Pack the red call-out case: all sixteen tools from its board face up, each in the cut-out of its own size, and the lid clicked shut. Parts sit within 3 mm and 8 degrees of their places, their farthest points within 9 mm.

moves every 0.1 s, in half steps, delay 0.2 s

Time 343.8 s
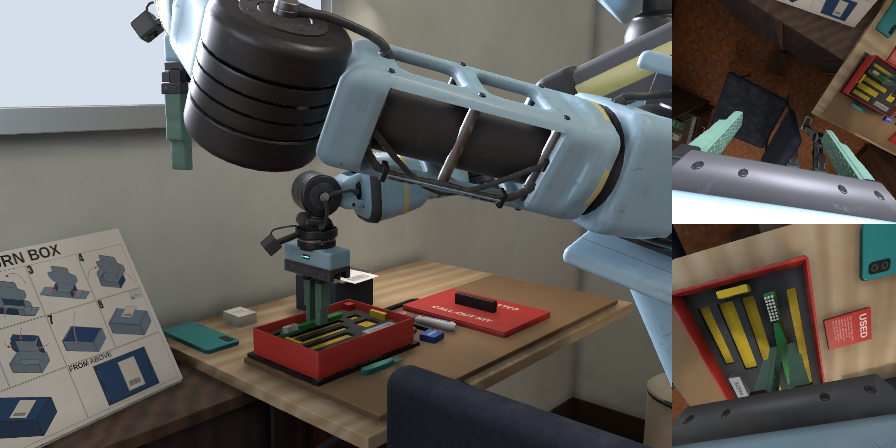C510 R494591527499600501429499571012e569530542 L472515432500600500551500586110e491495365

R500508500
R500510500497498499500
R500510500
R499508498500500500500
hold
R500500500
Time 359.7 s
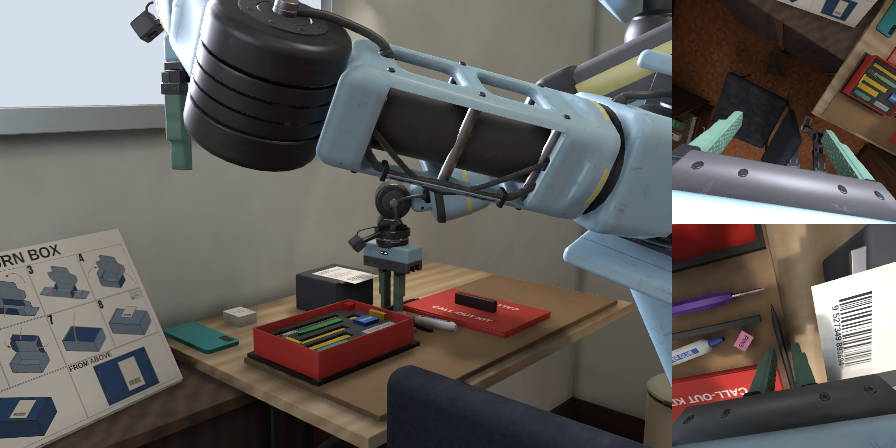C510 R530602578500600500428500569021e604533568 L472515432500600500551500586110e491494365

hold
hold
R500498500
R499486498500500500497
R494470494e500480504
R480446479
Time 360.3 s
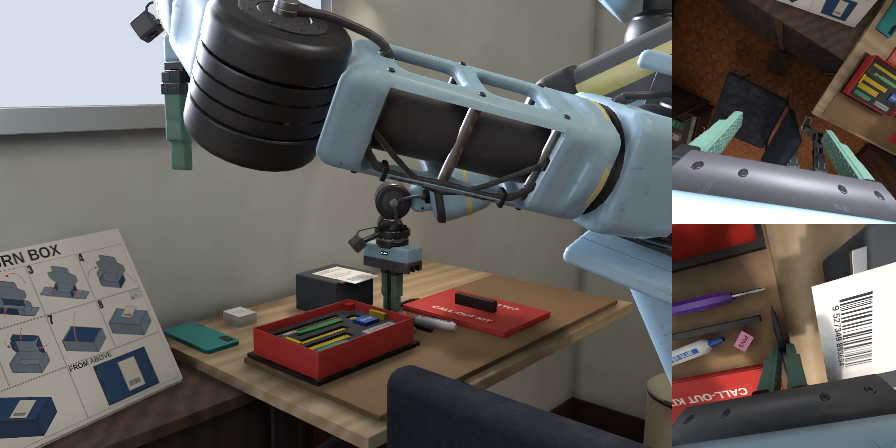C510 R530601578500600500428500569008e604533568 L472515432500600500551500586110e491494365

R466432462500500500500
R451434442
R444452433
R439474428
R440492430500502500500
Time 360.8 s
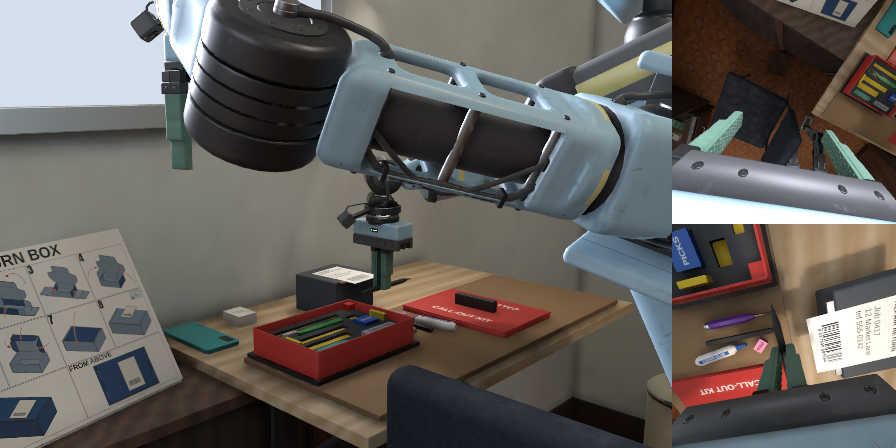C510 R521586569500600500428500569008e596526566 L472515432500600500551500586110e491495365

R440500430
R440500430
R440500430
R440500430501502502500
R442500429
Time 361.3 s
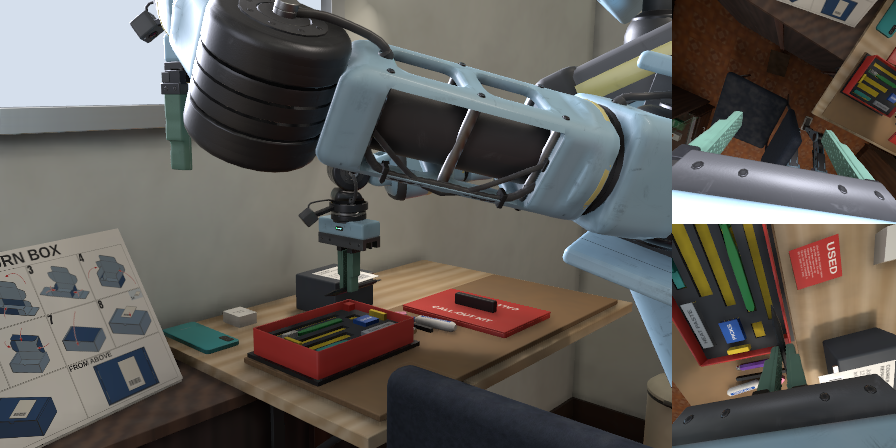C510 R505584550500600500428500570008e579526554 L472515433500600500551500586110e491495365

R443502431
R449514439
R457528450
R476532472
R490524490
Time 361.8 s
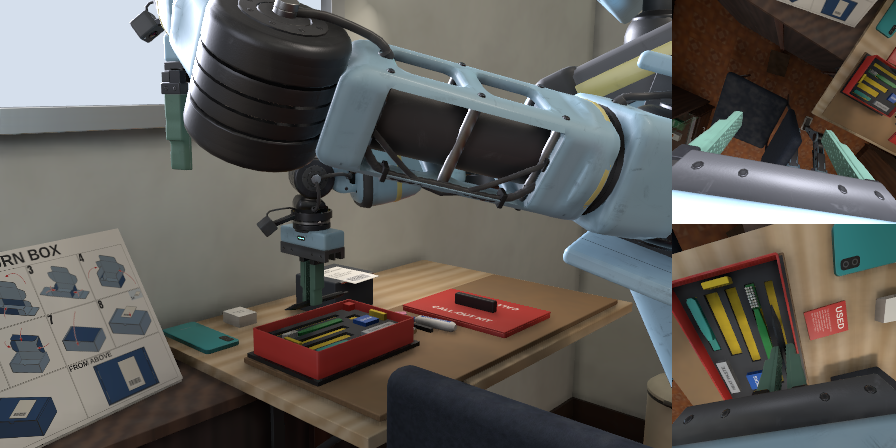C510 R489586532500600501429499570008e565527537 L472515432500600500551500586110e491495365

R498514501
hold
hold
hold
R500504500
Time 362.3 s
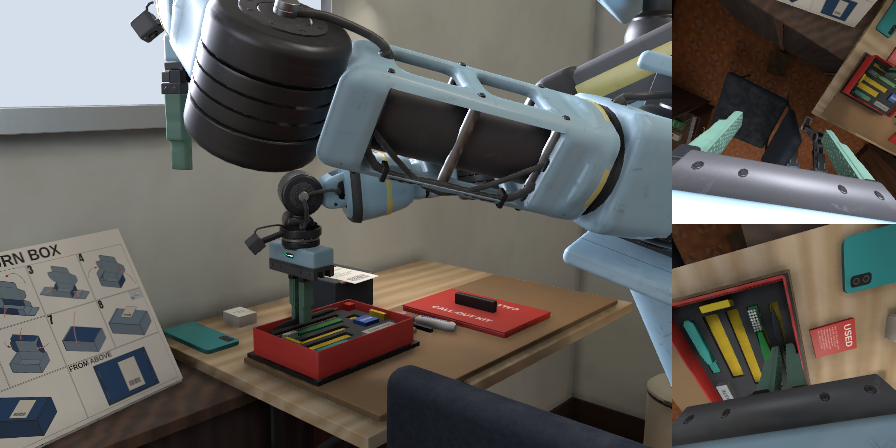C510 R487591530499600501429499570008e564529535 L472515433500600500551500586110e491495365

R499508503
R499510503
R500510500
R499508498
hold
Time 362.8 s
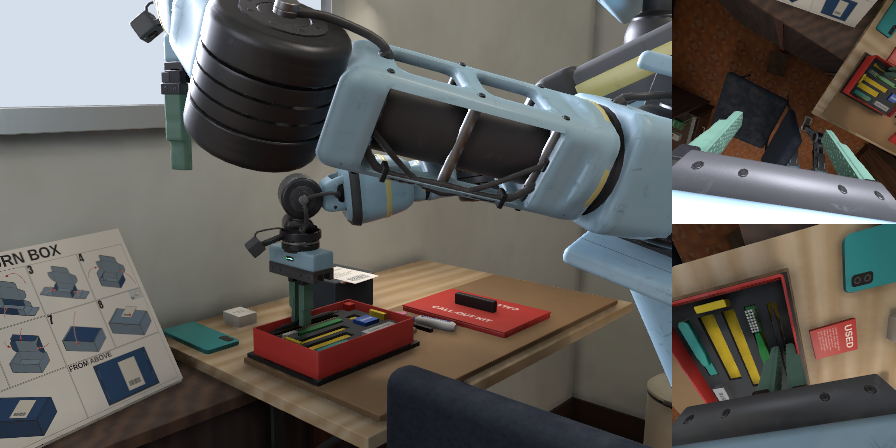C510 R487593530499600501429499570008e564530534 L472515432500600500551500586110e491495365

hold
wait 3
R500498500504502503500
R502498499508502507504
R502498499506500506500
hold
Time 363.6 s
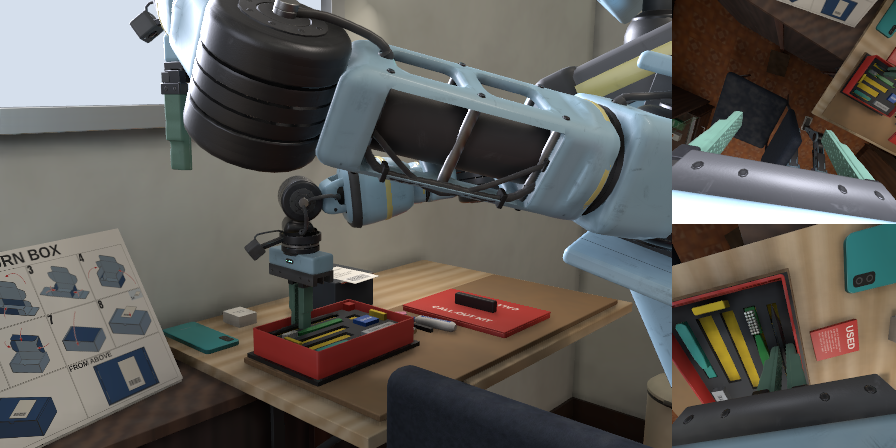C510 R487593530498600503430497571008e564530536 L472515432500600500551500586110e491495365

hold
R500498500
R502484499
R504470503500498500500
R517464516500492500500
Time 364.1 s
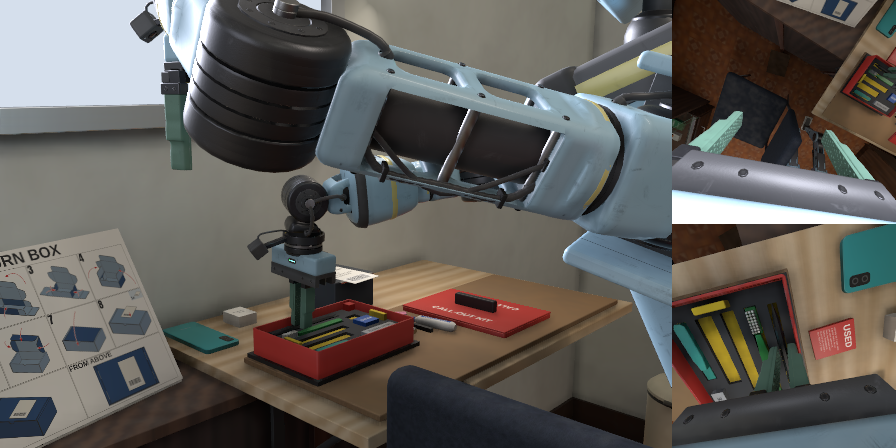C510 R487592529496600504429494571012e565529537 L472515432500600500551500586110e491495365

R534466529499484498505
R555478548499474498500
R571494560499464498507
R579502567498462496500
R579502567498462496500
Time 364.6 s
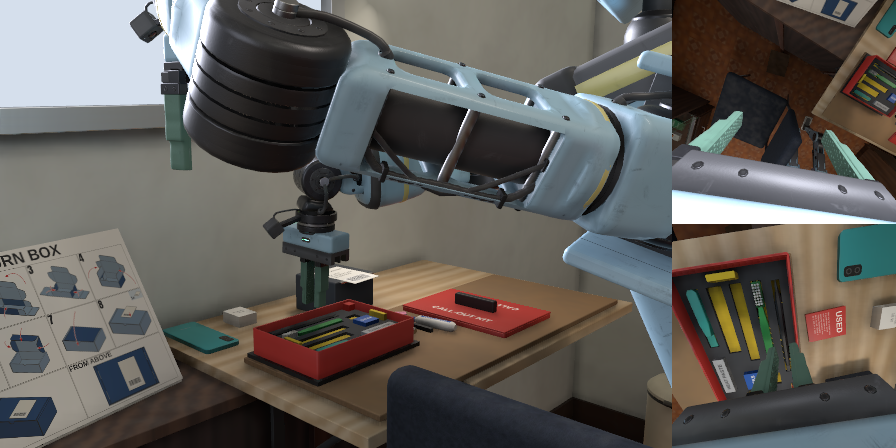C510 R496585537496600504419494559021e576526551 L472515432500600500551500586110e491495365

R579500567498462496500
R577502568498462496506
R577506568498462496500
R576516566498462496500
R568540559501466497500
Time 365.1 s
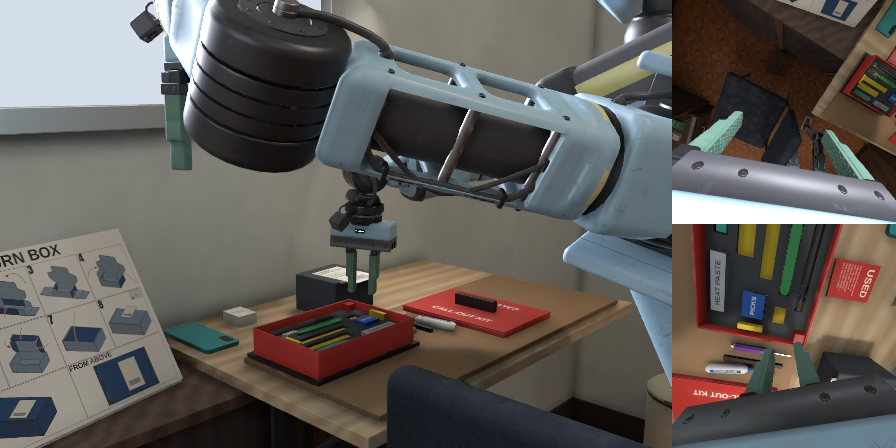C510 R518585555498600501404497526028e597526567 L472515432500600500551500586110e491495365

R558560549501472497500
R536554529499484498500
R513534511499494498500
R501516502
hold
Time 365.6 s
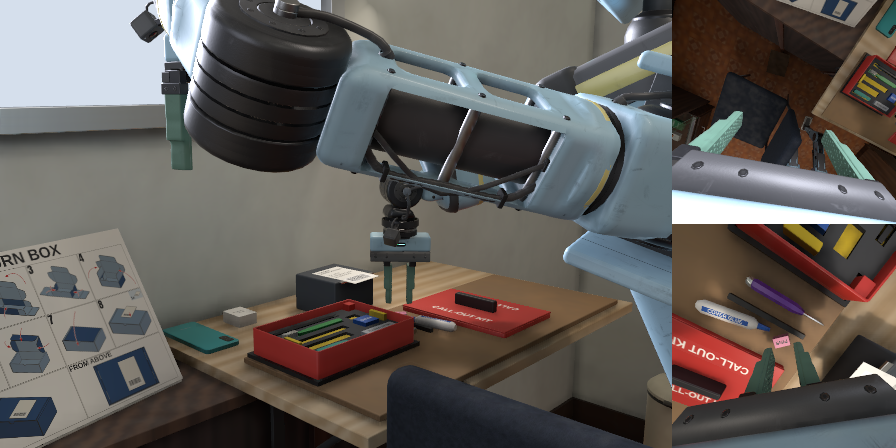C510 R533596568499600500400499502028e608530571 L472515433500600500551500586110e491495365

hold
hold
R500502500
R502504499
R502508499
R503510501
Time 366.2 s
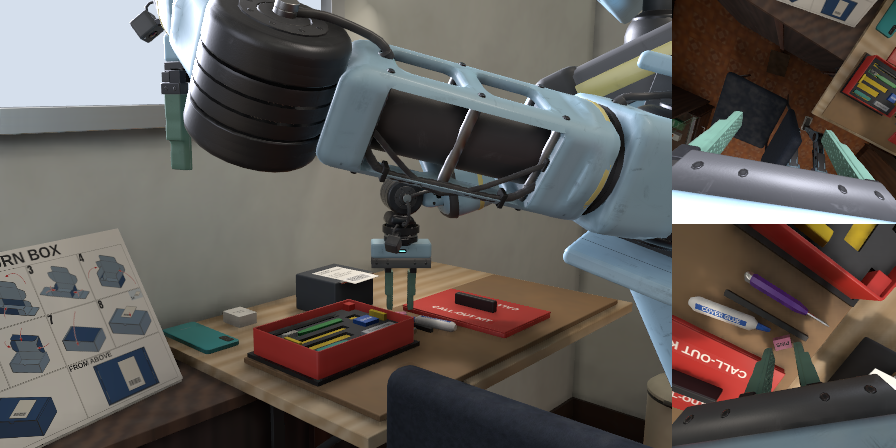C510 R533598567500600500400500502028e608530570 L472515432500600500551500586110e491495365

R500512500
R500510500
R500506500
R500504500
R500502500
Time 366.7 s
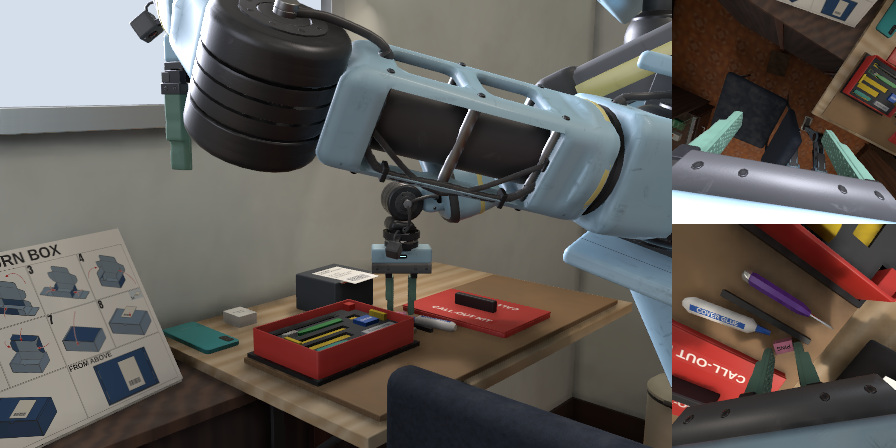C510 R533601568500600500400500502028e608531570 L472515432500600500551500586110e491495365

hold
R500500500500500500493
hold
hold
hold
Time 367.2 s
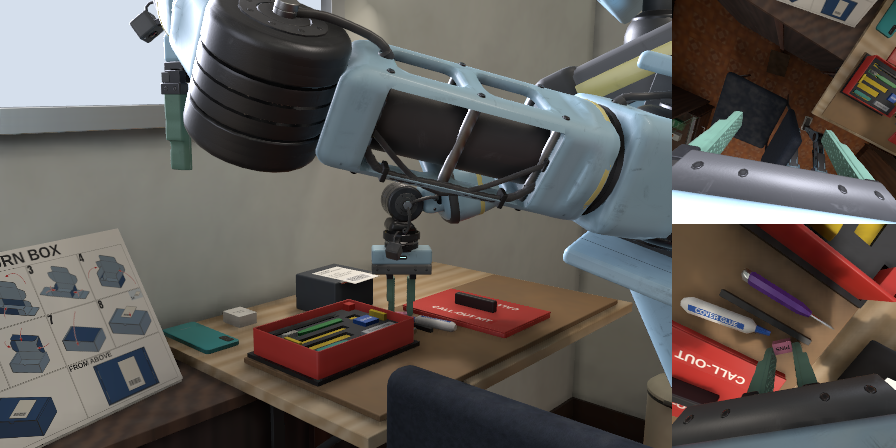C510 R533601568500600500400500502023e608531570 L472515432500600500551500586110e491495365

R500498500500498500497
R499486498e499486503
R495468496500496500500
R484440486500486500500
R472424474500476500500
R464434467500468500500
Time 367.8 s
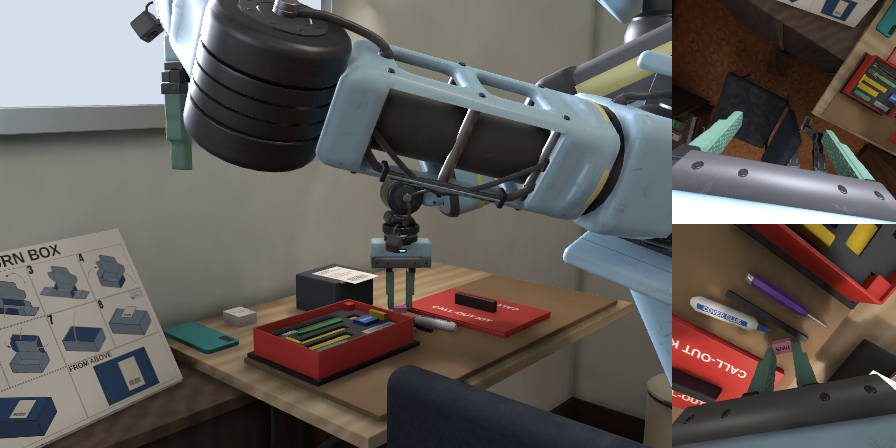C510 R532594566500600500400500496023e607528571 L472515433500600500551500586110e491495365

R462458463500464500500
R461480462500464500500
R460494463500464500500
R461502462500464500500
R461500462500464500500
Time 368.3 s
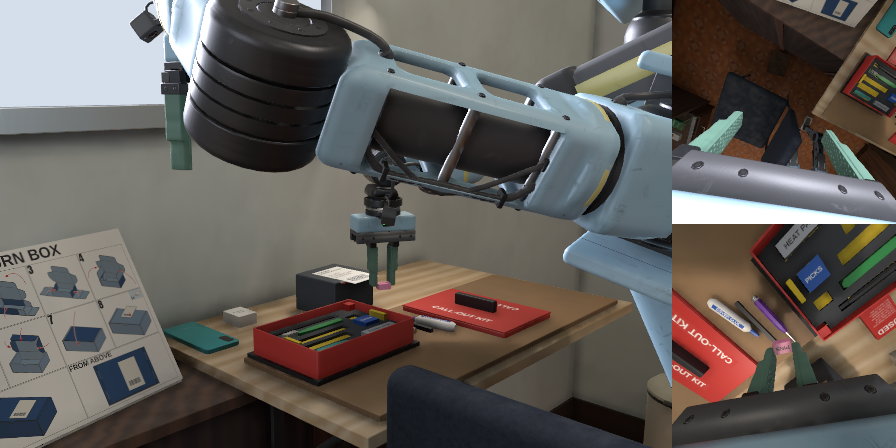C510 R521584556500600500406500465023e597524567 L472515433500600500551500586110e491495365

R461500462500462500500
R461502462501464502500
R463514465501466502500
R468526470500470500500
R481530481500482500500
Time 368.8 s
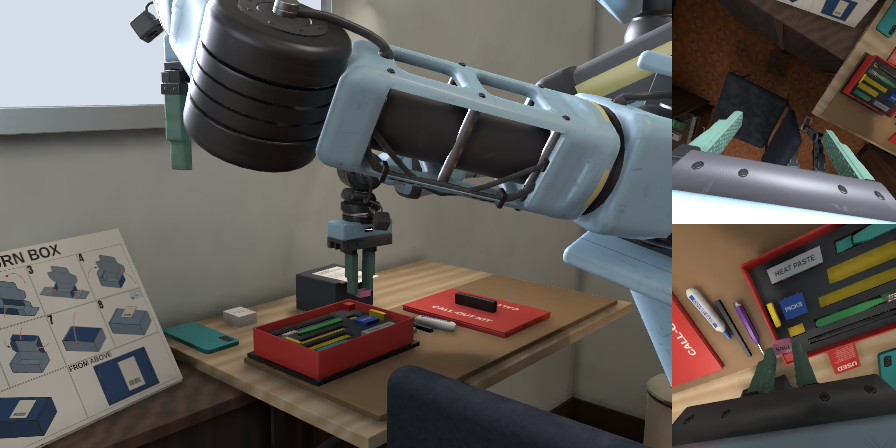C510 R511585546499600500424500435023e586525560 L472515432500600500551500586110e491495365

R492526493500492500500
R500516500
hold
hold
hold
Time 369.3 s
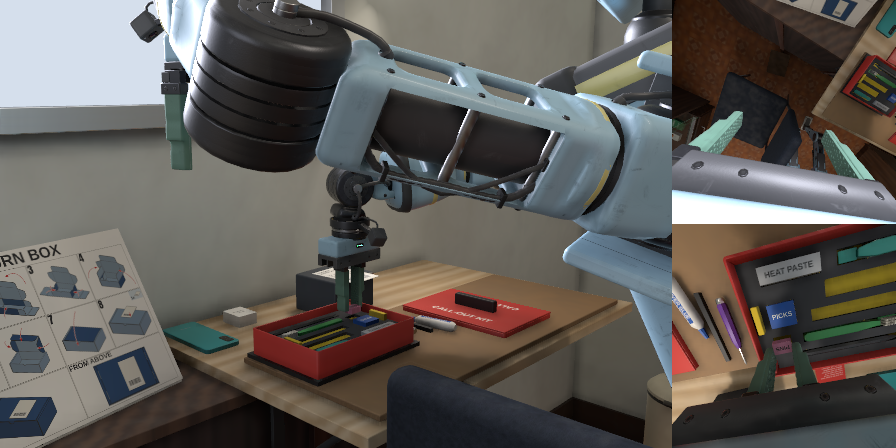C510 R508590544500600500430500429023e583527558 L472515433500600500551500586110e491495365

R500504500
R499510498500502500500
R501514497
R500512500
R500508500
hold
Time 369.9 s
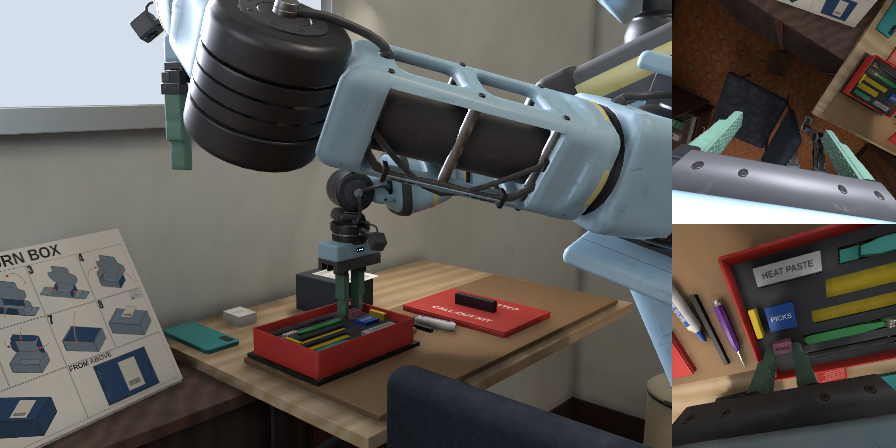C510 R508593544500600500429500429023e583528557 L472515432500600500551500586110e491495365

hold
hold
hold
R500500500500500500506
hold
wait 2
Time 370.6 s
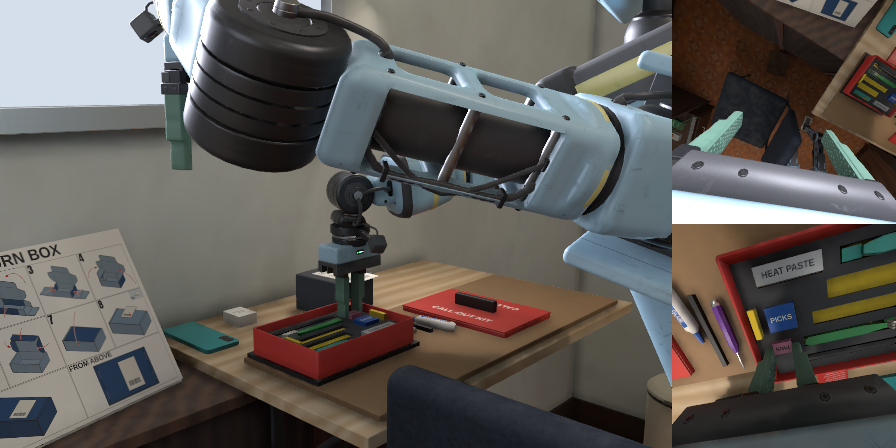C510 R508593544500600500429500429029e583529557 L472515432500600500551500586110e491495365

R503498501
R503486501
R506472503
R531464511
R556466520500500500495
R576484527
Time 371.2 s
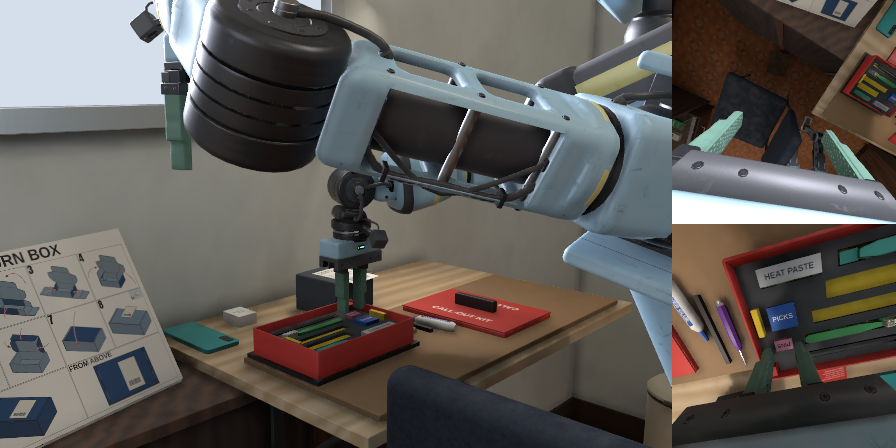C510 R510589544499600500429500429029e586526560 L472515432500600500551500586110e491495365

R584508530
R567538523
R536556512
R515552503
R504532503
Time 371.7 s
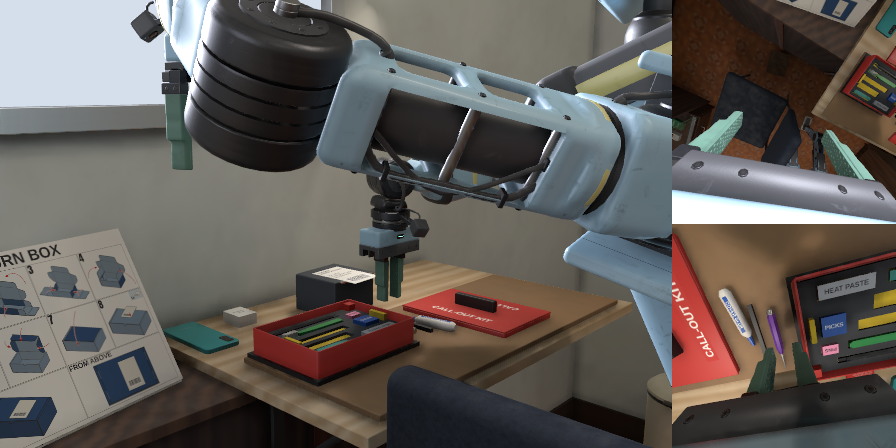C510 R528591550499600500429500429024e602528569 L472515433500600500551500586110e491495365

R501514502
hold
hold
hold
R499508498
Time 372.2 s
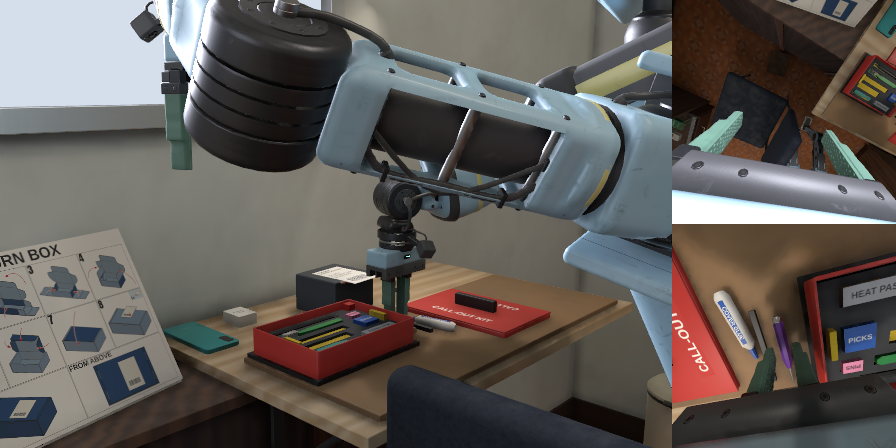C510 R529597551499600500429500429024e603530569 L472515432500600500551500586110e491495365

R499516498
R500520500
R500516500e497500499
R500510500
hold
hold
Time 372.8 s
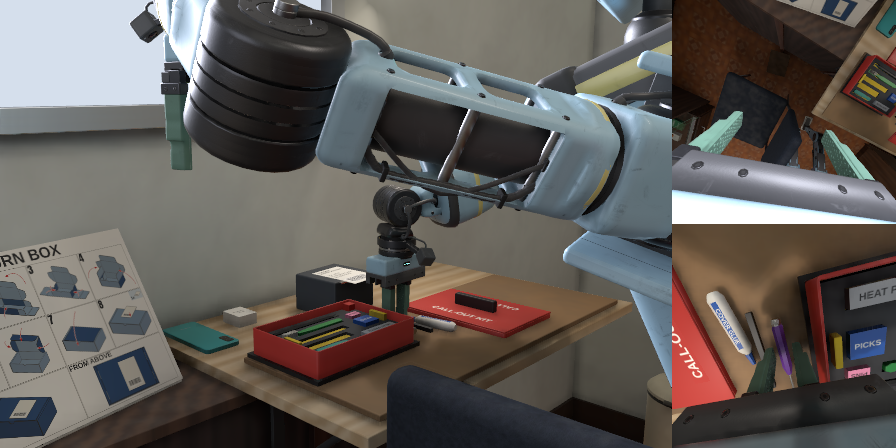C510 R529601550499600500429500429024e602531568 L472515433500600500551500586110e490495365

R500500500500500500487
hold
hold
R500500500500500500497
hold
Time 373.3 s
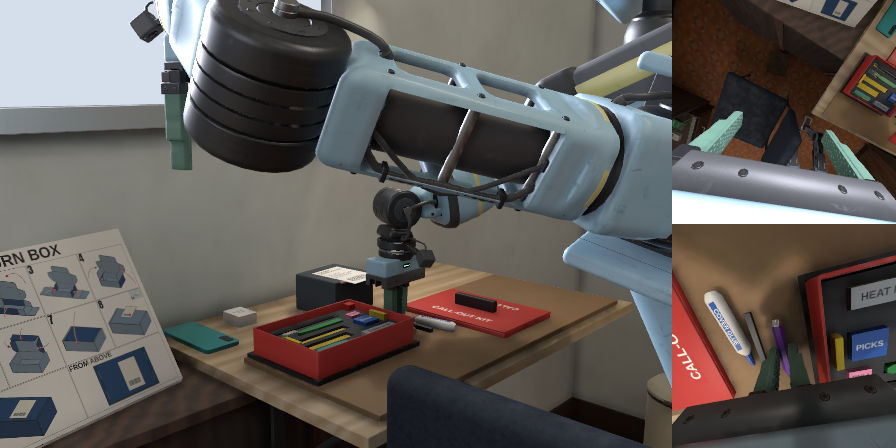C510 R529601551499600500429500429013e602531568 L472515432500600500551500586110e491495365

R500500500500500500497
R500498500
R500486500
R500468500
R495442496500506500500
R488424490500512500500
R482434483500522500500
R475458475500532500500
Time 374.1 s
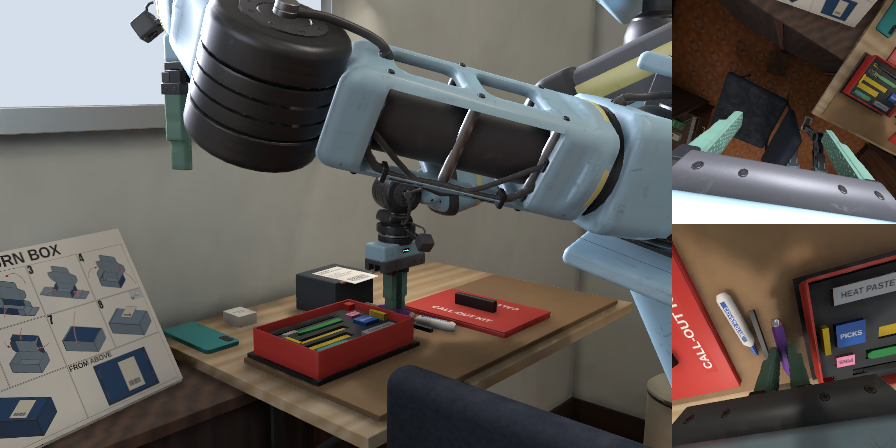C510 R528589550499600500426500432013e602526569 L472515433500600500551500586110e491495365

R471482472500536500500
R469494471499538498500
R471500470500536500500
R471502472500536500500
R471502472500536500500
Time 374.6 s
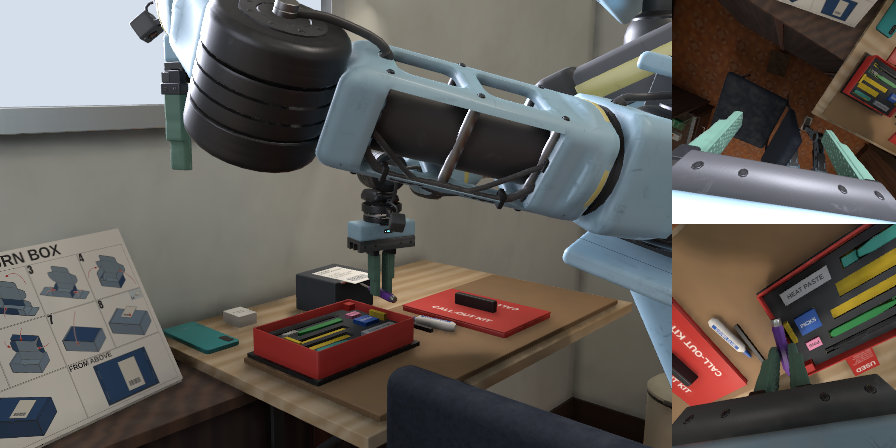C510 R520584542500600501408500460013e593525565 L472515432500600500551500586110e491495365

R470500473500536500500
R471500472501536502500
R471500472501536502500
R471500472500536500500
R471500472500538500500
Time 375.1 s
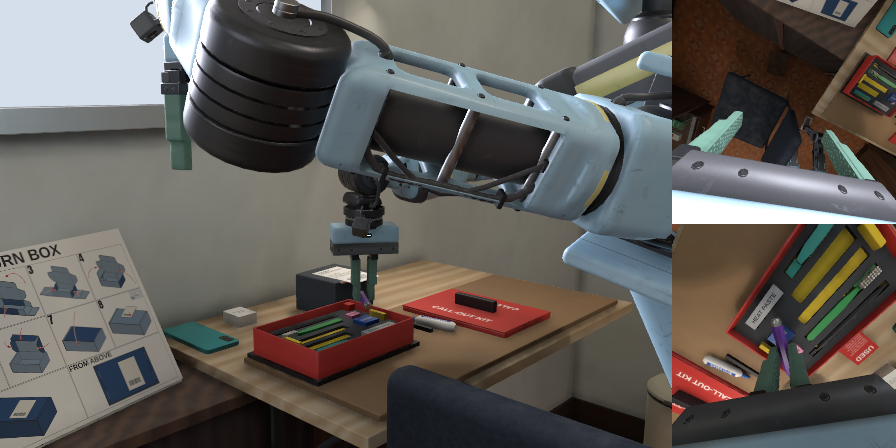C510 R512584535499600501400499493013e585526559 L472515432500600500551500586110e490495365

R471500472500538500500
R471500472498536501500
R471498472499536503500
R471498472501536502500
R471498470500536500500
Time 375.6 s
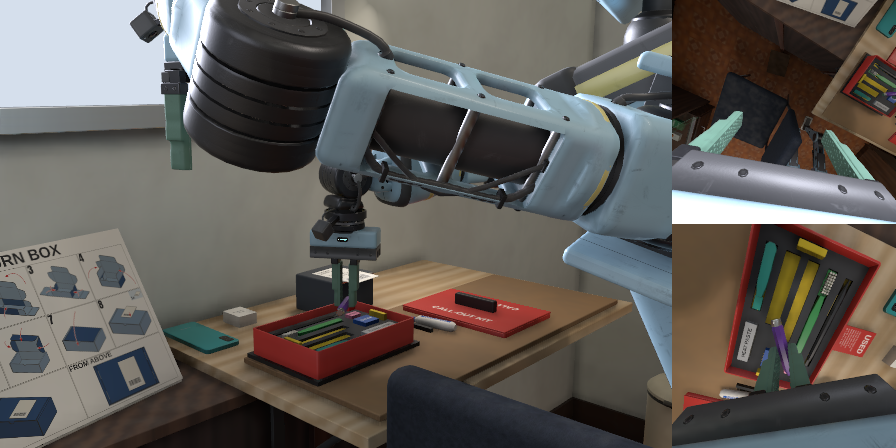C510 R505584527499600500404499528013e577527552 L472515432500600500551500586110e491495365

R471500470500536500500
R470500473500536500500
R471502472500536500500
R472514474500534500500
R477526478501528502500
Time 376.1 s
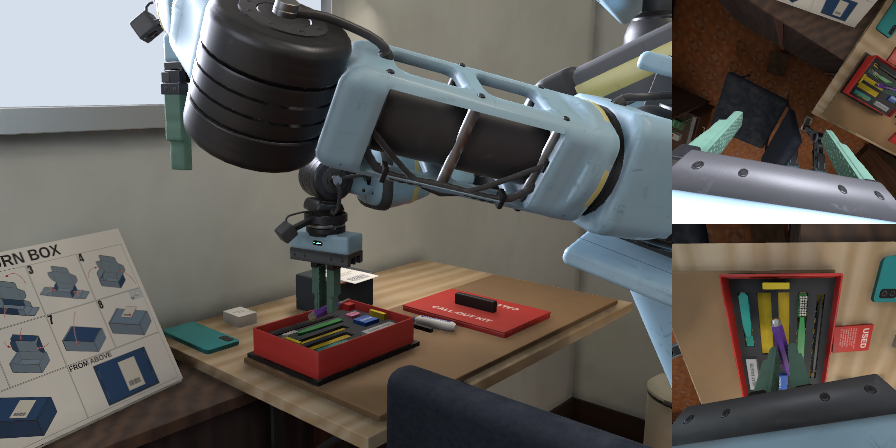C510 R496584520500600501419499559013e569527543 L472515432500600500551500586110e491495365

R486530487501518502500
R495526496500508500500
R499516498
hold
R500500500
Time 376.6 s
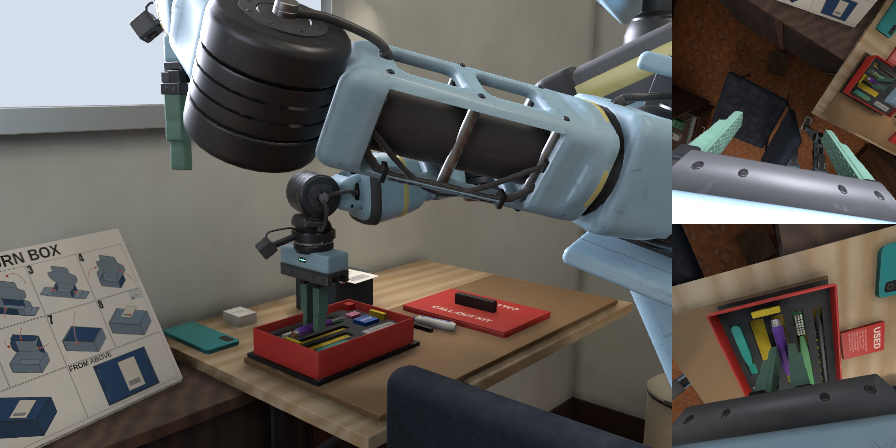C510 R493590516500600501429499571013e566530538 L472515433500600500551500586110e490495365

hold
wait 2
R500504500
R501508502
R501512502
R500512500
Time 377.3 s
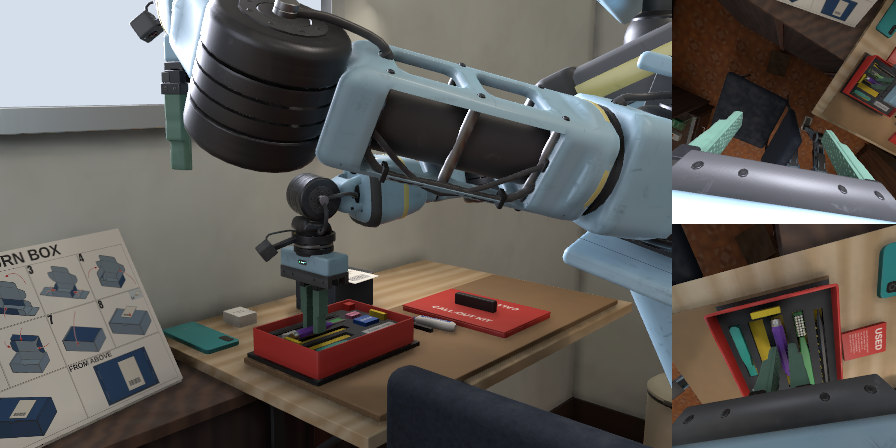C510 R493591517499600501429499570013e566531538 L472515432500600500551500586110e490495365

hold
R500502500
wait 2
R500502500
R502504499500500500506
hold
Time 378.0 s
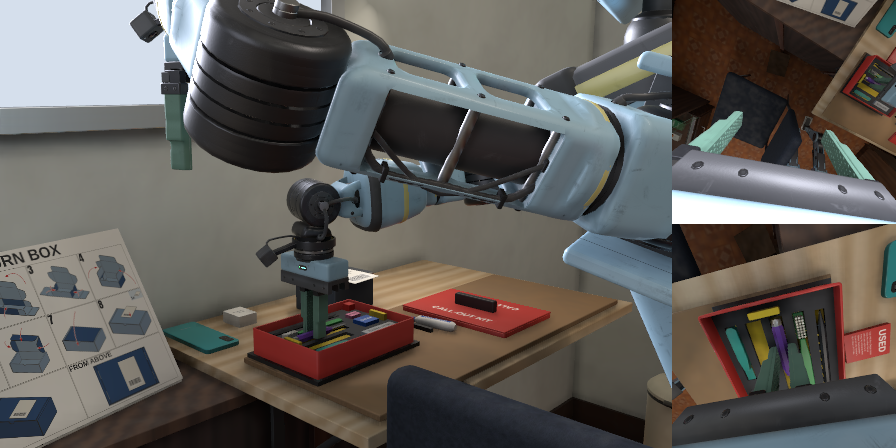C510 R493593517499600501429499570013e566532538 L472515432500600500551500586110e490495365

R500500500
hold
R500496500
R502484499500502500500
R505470502500506500500
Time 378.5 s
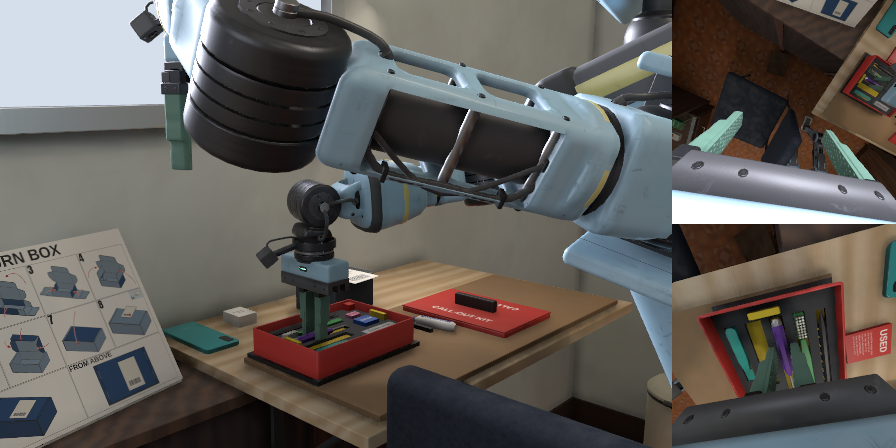C510 R493593517499600501429499570019e566532538 L472515432500600500551500586110e490495365

R522464511500516500500
R539466522500526500500
R551478527500534500500e540488553
R554494528500536500500
R555500530499536498500
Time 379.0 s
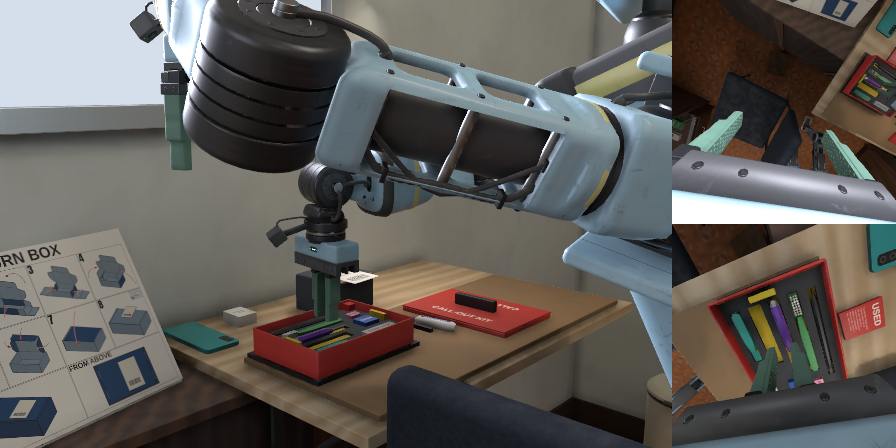C510 R501585520499600501443498582019e573528547 L472515433500600500551500586110e490495365

R555500530499538498505
R556502529499538498500
R556502529500538500500
R556500529500538500500
R554500528499538498500
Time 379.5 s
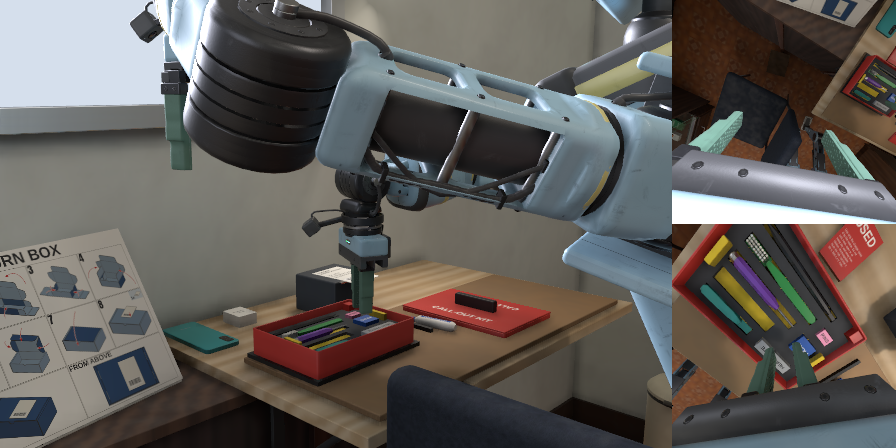C510 R516585528499600501475499597024e586529559 L472515432500600500551500586110e490495365

R554500528499536498500
R555500530500536500500
R556500529500538500500
R556500529500538500505
R554500528499536498500
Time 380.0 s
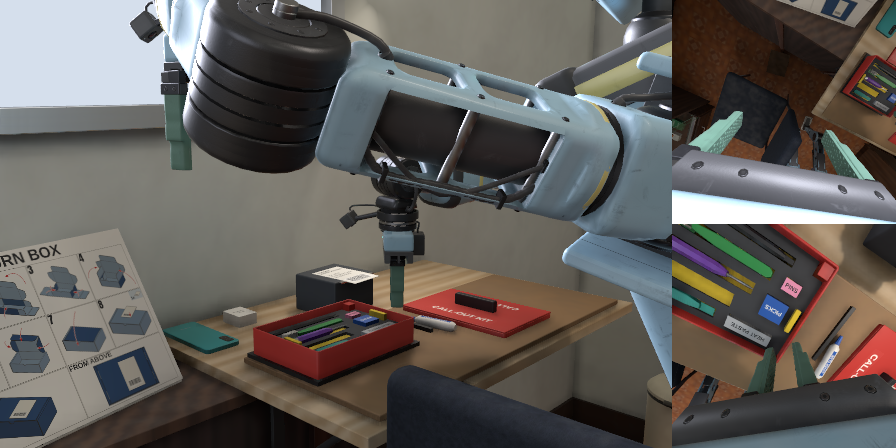C510 R531585536500600501511499599024e601530568 L472515432500600500551500586110e490495365

R554502528499536498500
R554504528500538500500
R555510530500538500500
R554530528500534500500
R546550523500530500500
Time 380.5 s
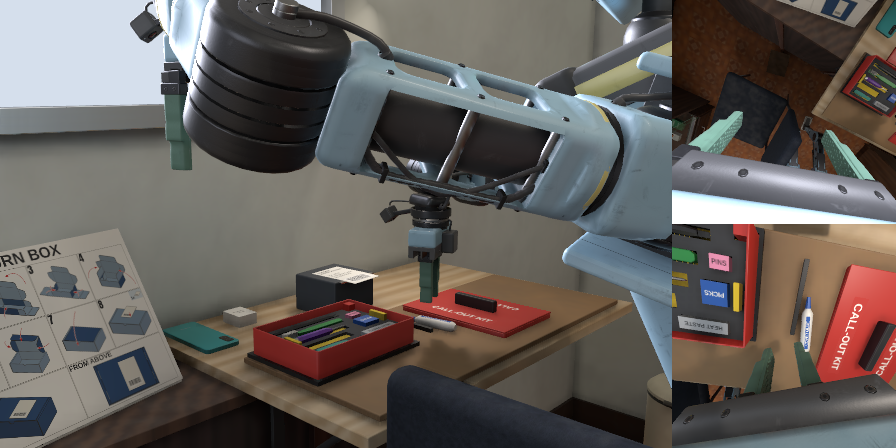C510 R546586544500600501545499589029e617530573 L472515432500600500551500586110e490495365

R530548513499520498500e529506503
R513534507e509504500
R501516502
R500506500500500500500
hold
